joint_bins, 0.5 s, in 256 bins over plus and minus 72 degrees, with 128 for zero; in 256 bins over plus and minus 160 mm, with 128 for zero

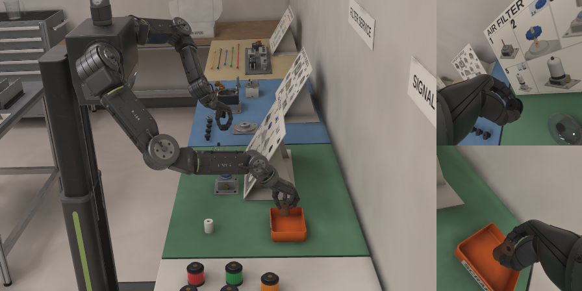R joints 32 22 -38 60 28 -42 13, 614 -204 88, 0 0 -100, 99 17 0, 23, tips 13 23 104, 20 58 105, 5 58 105, -9 36 47, -18 35 43. L joints 74 61 -121 120 19 -74 123, 414 294 167, 0 0 -100, -82 -57 0, 21, tips 13 -22 105, 20 -54 105, 5 -56 106, -9 -36 48, -19 -35 43. Torso joints 919. Base. Camera 482 -1682 1002, -4 90 -42, 100 3 -5

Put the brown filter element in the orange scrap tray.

132 121 126 104 134 144 118 25 128 128 128 128 128 128 128 128 128 128 128 128 128 128 128 128 128 128 128 128 128 128 18 128 128 128 128 128 128 128 128 128 128 128 128 128 128 128 128 128 128 128
